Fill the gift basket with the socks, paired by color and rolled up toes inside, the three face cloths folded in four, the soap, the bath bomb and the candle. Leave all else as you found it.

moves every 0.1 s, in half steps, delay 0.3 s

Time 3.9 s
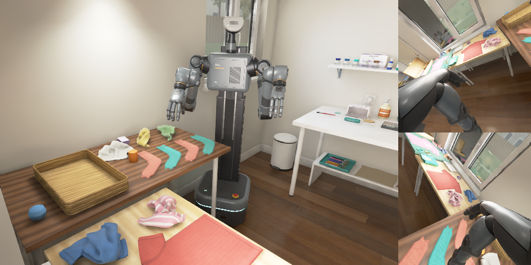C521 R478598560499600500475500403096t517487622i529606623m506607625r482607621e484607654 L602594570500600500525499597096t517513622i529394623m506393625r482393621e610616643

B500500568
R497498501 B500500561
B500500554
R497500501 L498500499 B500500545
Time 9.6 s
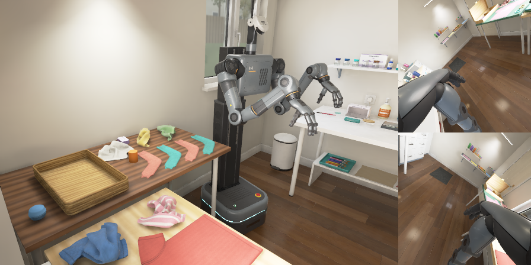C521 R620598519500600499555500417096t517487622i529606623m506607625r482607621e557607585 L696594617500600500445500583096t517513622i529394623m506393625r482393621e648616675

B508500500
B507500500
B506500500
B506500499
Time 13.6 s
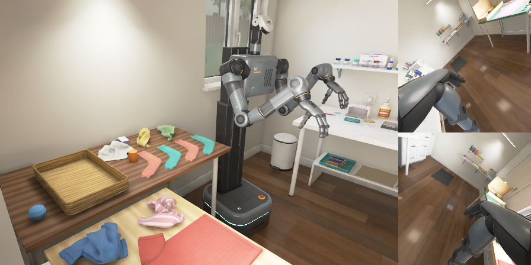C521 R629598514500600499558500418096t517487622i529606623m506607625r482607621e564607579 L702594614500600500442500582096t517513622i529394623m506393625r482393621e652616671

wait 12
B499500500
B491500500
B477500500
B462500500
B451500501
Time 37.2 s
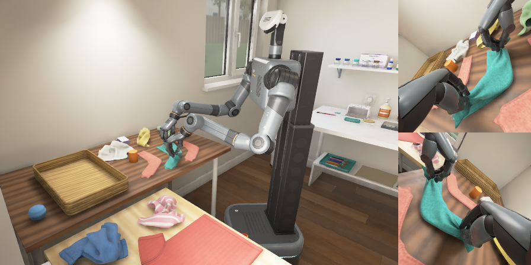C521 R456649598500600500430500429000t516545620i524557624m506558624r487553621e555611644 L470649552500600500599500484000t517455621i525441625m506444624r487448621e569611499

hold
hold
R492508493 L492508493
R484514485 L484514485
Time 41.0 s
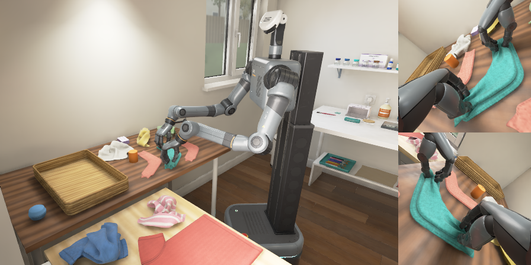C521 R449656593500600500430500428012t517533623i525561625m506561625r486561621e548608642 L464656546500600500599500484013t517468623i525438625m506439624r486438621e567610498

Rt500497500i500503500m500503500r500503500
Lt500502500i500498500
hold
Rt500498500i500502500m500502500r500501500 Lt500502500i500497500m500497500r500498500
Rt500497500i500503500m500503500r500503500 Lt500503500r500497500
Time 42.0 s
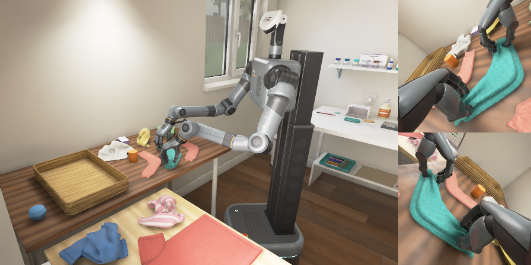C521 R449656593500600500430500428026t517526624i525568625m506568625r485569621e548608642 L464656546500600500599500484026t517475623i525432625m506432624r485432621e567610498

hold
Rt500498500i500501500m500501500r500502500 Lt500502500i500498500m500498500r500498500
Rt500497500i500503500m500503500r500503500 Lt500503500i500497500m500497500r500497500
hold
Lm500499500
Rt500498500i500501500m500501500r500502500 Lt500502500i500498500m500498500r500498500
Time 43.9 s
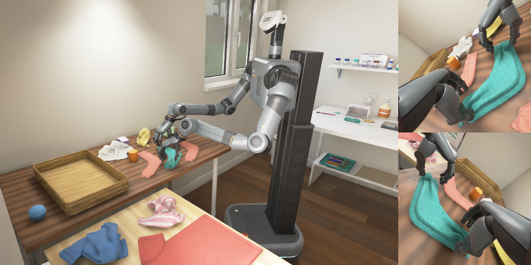C521 R449650593500600500430500429044t517516624i526576625m506577625r485577621e547607643 L464651546500600500599500484043t516483623i526423625m506423625r485423621e566609497

R499488497t500499500i500501500m500499500 Lt500501500i500499500m500501500
Rm500500499 Li500499500
R500500500i500501500m500501500 Lm500499500
R496502499500502500500m500501500r500499500 L499500497t500500501i500501500m500501500r500501500
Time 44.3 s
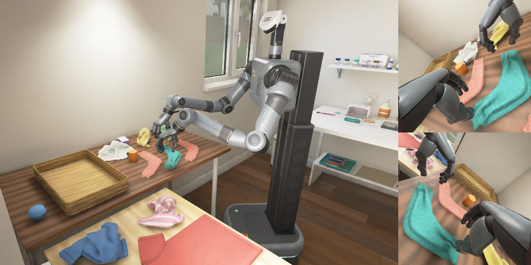C521 R447639591500600500430500429039t517519623i526575625m506575625r485575621e544605642 L461639543500600500599500484038t517480623i526426625m506425625r485425621e562607495

R477502487500510500500t500505500i500497500m500498500 L481504482t500499500m500501500
R457504472500518500500t500502500i500498500m500498500r500498500e467480474 L462506466t500498500i500503500m500502500r500502500
R447506466500520500500t500505500i500497500r500498500e458470477 L452508458t500495499i500503499
R444506467500522500500t501513498i499492499m500496500r500497500e454464480 L451508455t500498500i500503500m500502500r500503500
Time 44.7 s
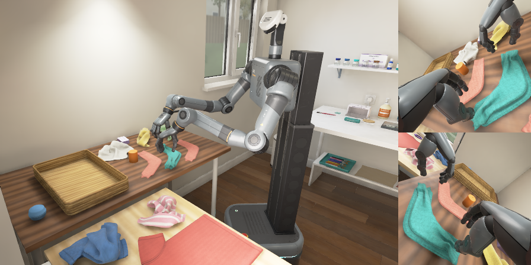C521 R447639591500600500430500429040t517518623i526575625m506575624r485575621e543605642 L461639543500600500599500484039t517481624i526425625m506425625r485425621e562607495

R448504469500522500500t500501500i500499500m500499500e456462476 L454508458t500496500i500503500
R450504469500522500500t500506499i500495499m500497499r500498500e456458474 L456508459t501490498i500506499m500503499
R453514466500518500500t499495501i500502500m500499500e457456472 L458516464t500498500i500501500m500501500
R457524468501516503500r500499500e463458462 L461528467t500502500r500501500
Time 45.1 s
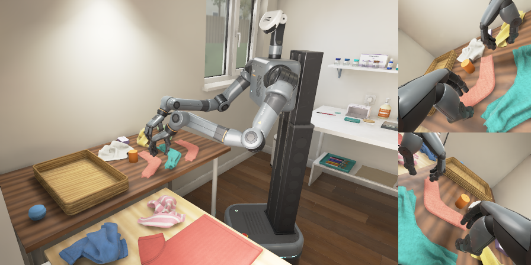C521 R436640584501600500420500440030t517525623i526571625m506573624r485573621e535599637 L452641535500600500599500484033t517478623i526429624m506427625r485427621e557603494

R457528468501516503500e471458443 L464534471t499505501m500501501
R462528470499514502500 L467532474m500501500
R478530480 L481530484
R494534493 L493524495
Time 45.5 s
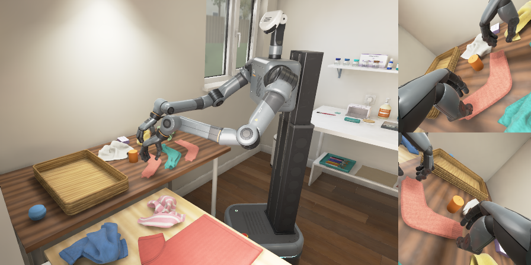C521 R425644577501600500412501453029t517524623i526570624m506570624r485571621e524587626 L442646526500600500599500484028t517475623i526431625m506429624r485429621e550599495

R500536500 L502522501
R502532501 L501520503
R500518500 L500514500
hold
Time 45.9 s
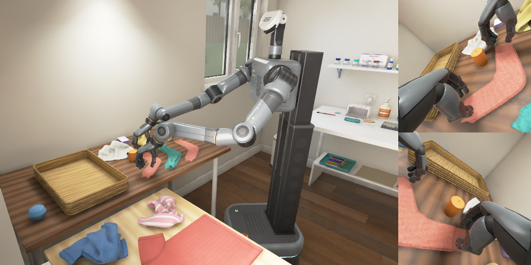C521 R420650573500600500410500457030t516524623i526570624m506570624r485571621e522582618 L438652523500600500599500484030t517476623i526430625m506430624r485430621e548599496

hold
hold
hold
hold
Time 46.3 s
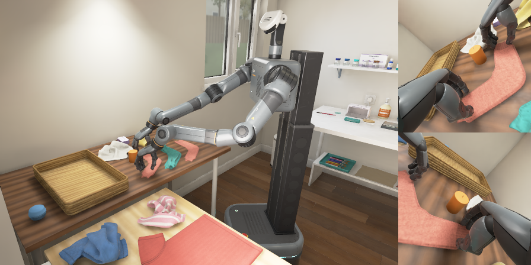C521 R421654573500600500410500457030t516524623i526570624m506570624r485570621e522580614 L438655523500600500599500484030t517476623i526430625m506430624r485430621e548599497

R502506501 L503506499
R506516502 L504516500
R506518502 L506520500
R504512501 L504514500
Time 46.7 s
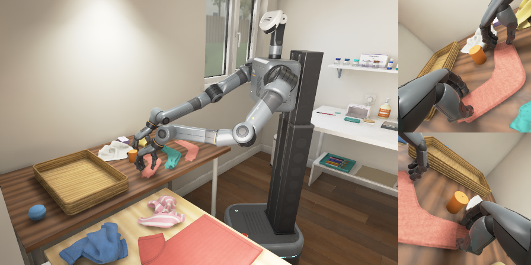C521 R421654573500600500410500457030t516524623i526570624m506570624r485570621e522580614 L438654523500600500599500484030t517476623i526430625m506430624r485430621e549599497

R501506498 L500508500
R501506498 L500504500
R500504500 L500504500
L500504500
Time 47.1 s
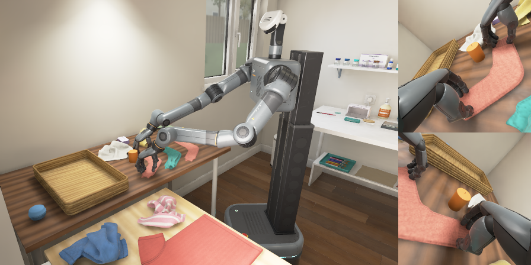C521 R421658574500600500410500457030t516524623i526570624m506570624r485570621e522579612 L439658523500600500599500484030t517476623i526430625m506430624r485430621e549600498

R502506501 L499504502
Ri500500501 L499506502
Rm500500501 L500506500
L500506500
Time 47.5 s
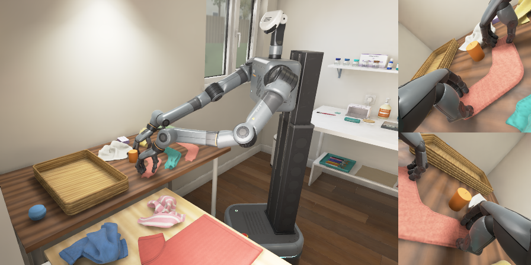C521 R421658574500600500410500457030t516523623i526570624m506570624r485570621e522577610 L439659523500600500599500484030t517476623i526430625m506430624r485430621e549600498

Rt501500500
hold
hold
Ri500498500m500499500r500496500 Lt500499500r500505500
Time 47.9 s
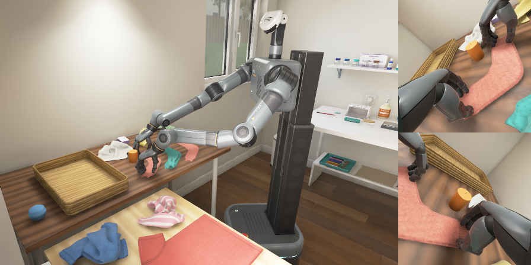C521 R421658574499600500410499457030t517523623i526570625m506570625r485570621e522577610 L439659523500600500599500484030t517477623i526430625m506430624r485430621e549600498

Rt500507499i500495499m500497499r501493500 L500506500t501492499i500504499m500502500r501506500
Rt501514497i499491498m500496499 Lt501485497i499508498m500504499
Rt501518495i499489497m500495498r500496500 Lt502482496i499510498m500505499
Rt501514496m500495499r500497500 L500506500t501486496i499508498m500505499r500502500
Ri500494499r500497500 Lt501491497i500506499m500504499r500503500
Rt500504499m500497500r500497500 L500504500i500505499m500504499r500504500
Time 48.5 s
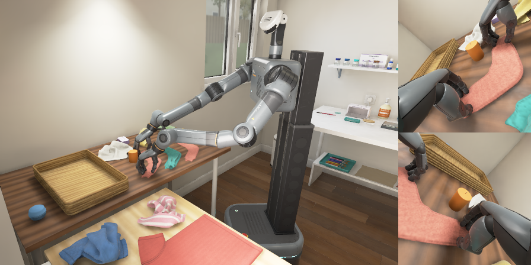C521 R421658574499600500410499457021t517529622i525565624m506567624r486565621e522577610 L439659523500600500599500484021t517470623i525434624m506432624r486435621e549600498

R500504500t500503500i500496499m500497500r500497500 Lm500503500
Ri500497499r500497500 L500504500t500497500r500503500
Rt500500501i500498500m500499501r500497500 L501506498t500499501i500502500
Rt500497502i500500501 Lt500502502i500501501m500500501r500502500
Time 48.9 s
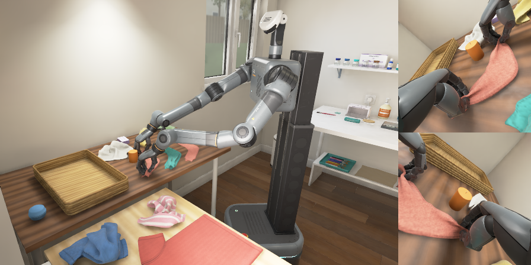C521 R421658574500600500410500457002t518541619i524557623m506562623r486561621e522577610 L439660523500600500599500484002t518458619i525441622m506438622r486438621e549600499

Rt500496502r500498500 Lt500504501i500500501r500502500
Rt500501500i500498500m500499500r500498500 Lt500498500i500503500m500502501r500502500
Rt500504499i500497499m500498500r500498500 Lt500496499i500504499m500502500r500502500
R501506503t501509497i500495498m500497499r500498500 Lt501491497i500506498m500503499r500502500
Rt501509496i500494498m500497499 Lt501490496i499507498m500503499r500502500
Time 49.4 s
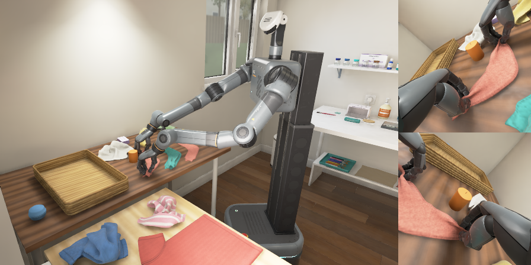C521 R421658574500600500410499457002t517539621i524556623m506560623r487557621e522578610 L439660523499600500599501484003t518460621i524442623m506440623r486442621e549601498

Rt501509497
Rm500498500
Rt501509497m500498500 Lm500502500r500501500
Ri499493498m500497500r500499500 Lt501490497
Rt501510497 L501506498m500503499r500501500
Rr500498500 Li499508497
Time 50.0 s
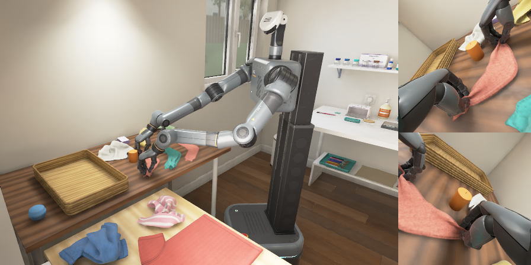C521 R421658574500600500410499457000t517541621i524556623m506557623r487555621e522578610 L439660523499600500599501484000t517458621i524443624m506443623r487445621e549601498

Rt501511496i499492497m500497499 Lt502489496m500503499r500501500
Lr500501500
Rr500499500 Li499509497
R503506497501500498500e500506504 L500500500
R504498495e505520521 L500490500m500503499r500501500
R501486503m500497499e507530531 L498480499
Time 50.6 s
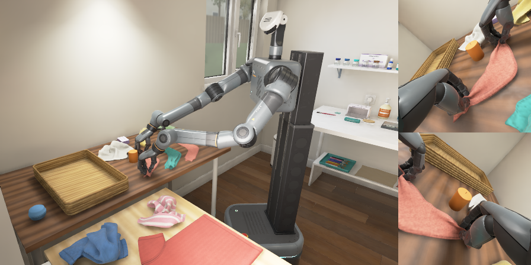C521 R421658574499600500410499457000t517541621i524556624m506556623r487553621e522578610 L439659523499600500599501484000t517458621i524443624m506443623r487446621e549601498

R497478507500502500500i499491497e506524533 L498472499
R502472507 L503466503m500503499
R508464507m500497499 L508462507
R511460511t502512496 L511460511
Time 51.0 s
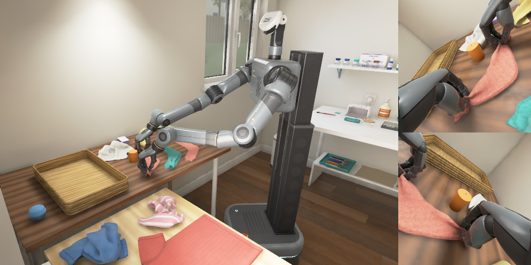C521 R421656574500600500410500457000t517541621i524556624m506556623r487552621e523581614 L439657523500600500599500484000t517458622i524443624m506443623r487447621e549601498

R512458513m500497499r500499500 L512458513
R510470513 L509468510i499509497
R506486507i499490497m500496499 L505484504
hold
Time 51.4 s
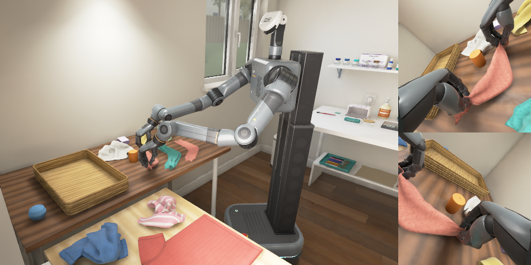C521 R423649576500600500409500457000t517541622i524556624m506556624r487552621e525587623 L441649525500600500599500484000t517458622i524443624m506444624r487447621e550600496

Rt502513495r500499500 Lt502488496m500504499
Ri499490496m500496498 Li499509497
Rr500499500 Lt502488495r500501500
R500498500 Lt502487495i499510497
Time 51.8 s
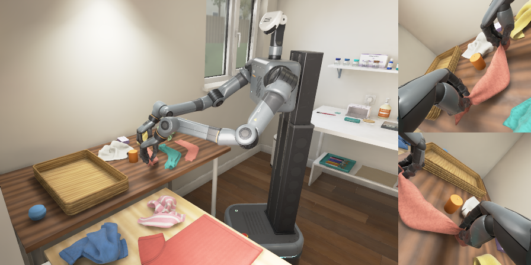C521 R424646577500600500409500457000t517541622i524555624m506555624r487551621e526590627 L441646526500600500599500484000t517458622i524444624m506444624r487447621e551600495

Lm500504498
Li499510496r500501500
Li499510496
Lm500504498
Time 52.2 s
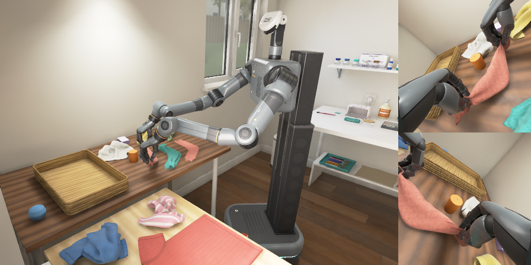C521 R424646577500600500410500457000t517541622i524555624m506555624r487550621e526590626 L441646526500600500599500484000t517458622i524444625m506444624r487448621e551600495

hold
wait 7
R516480513e508514533 L516480513
R533460526e520528559 L534460528
R542452536 L542452536
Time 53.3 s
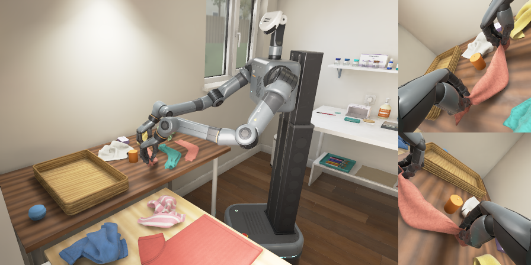C521 R424646577500600500410500457000t517541622i524555624m506555624r487550621e526590626 L441646526500600500599500484000t517458622i524444624m506444624r487449621e551600495

R544454537 L545454539
R550470543 L552472542
R560488549 L558490549
R567496554 L565498554
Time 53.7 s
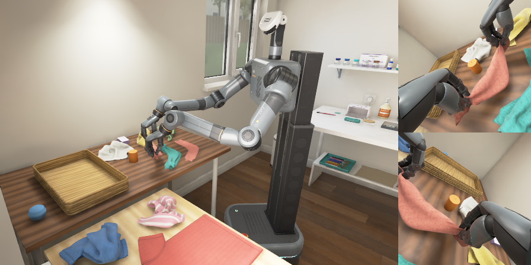C521 R431638582500600500409500457000t517541622i524555624m506555624r487550621e529594636 L448638532500600500599500484000t517458622i524444624m506444624r487449621e554602494

R566496556 L566496556
R566498556 L565498554
R566498556 L565500554
R567498554 L565498554
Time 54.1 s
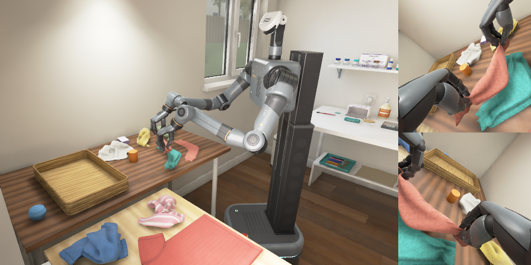C521 R445635594500600500409500457000t517541622i524555624m506555624r487550621e542603651 L463635544500600500599500484000t517458622i524444624m506444624r487449621e562607495

R565498554 L563498553
R557504546 L557504546
R547510538 L548512536
R541514531 L541514531e522506504
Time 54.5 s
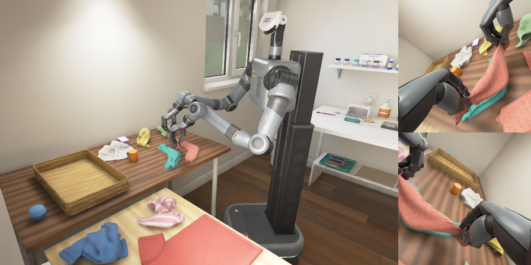C521 R460634606500600500410500457000t517541622i524555624m506555624r487550621e556607662 L477634555499600500599500484000t517458622i524444624m506444624r487449621e569611498

R540516531 L541516531e519506505
R541514533 L542514534e520508508
R544514535 L544514535
R544514535 L542514534
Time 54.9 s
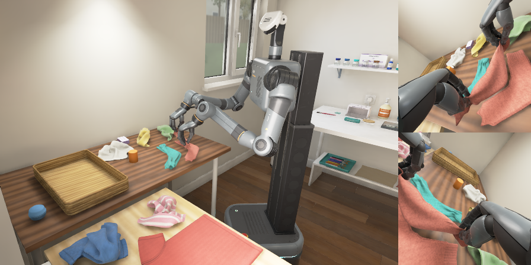C521 R468636612500600500410500457000t517541622i524555624m506555624r487550621e564607667 L486636562500600500599500484000t517458622i524444624m506444624r487449621e573613500

R540514531 L538514528
R523508518 L523508518
R507502505
hold
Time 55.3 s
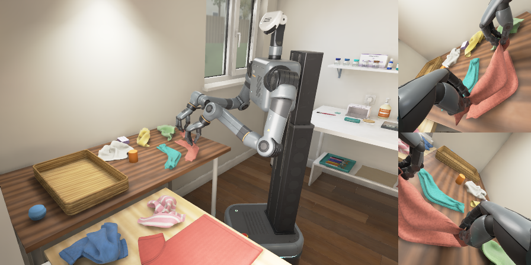C521 R479640621500600500410500457000t517541622i524555624m506555624r487550621e578607673 L496640570500600500599500484000t517458622i524444624m506444624r487449621e579615502

hold
R500500500
hold
hold
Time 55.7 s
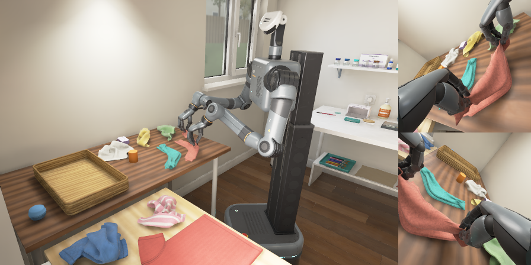C521 R479640621500600500410500457000t517541622i524555624m506555624r487550621e579607674 L497640571500600500599500484000t517458622i524444624m506444624r487449621e580615502

hold
hold
hold
hold
R500508500 L500510500
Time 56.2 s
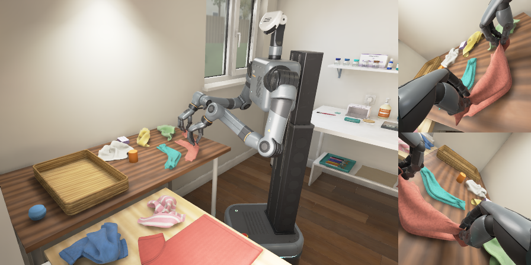C521 R479640621500600500410500457000t517541622i524555624m506555624r487550621e579607674 L497640571500600500599500484000t517458622i524444624m506444624r487449621e580615502

R499518497 L497520501
R499522497 L497524501
R499522497 L497524501
R497522497 L494522498
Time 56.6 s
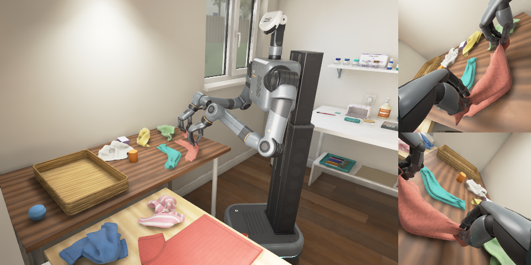C521 R479641621500600500410500457000t517541622i524555624m506555624r487550621e579607674 L497641571500600500599500484000t517458622i524444624m506444624r487449621e580615502

R493522497 L493522497
R491522496 L491522496
R491522496 L489524496
R488522497 L489522496
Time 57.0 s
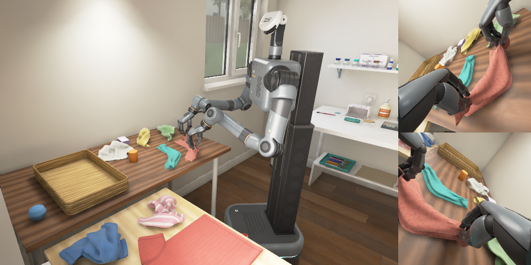C521 R478647621500600500410500457000t517541622i524555624m506555624r487550621e579608672 L495647571500600500599500484000t517458622i524444624m506444624r487449621e581616502

R488520497 L488520497
R489520496 L488518497
R489518496 L488518497
R491514496 L491514496
